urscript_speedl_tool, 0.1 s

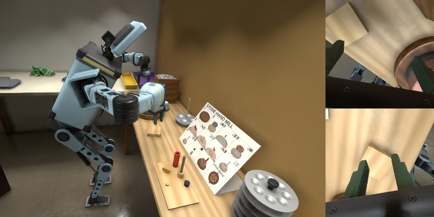R 32 534 881, 6 100 6, -73 9 -68, 37. L -118 511 1450, 0 100 0, 74 0 -67, 110. Base. Camera 1476, 5 45 89, 99 -11 0

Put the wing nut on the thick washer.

speedl(in_tool([0.216, 0.155, 0.019, 0.08, -0.05, -0.39]), a=5) # right
rq_move(168) # right
speedl(in_tool([0.000, 0.000, 0.000, 0.00, 0.00, 0.00]), a=5) # left
rq_move(0) # left
set_base([0.000, 0.000, 0.00])
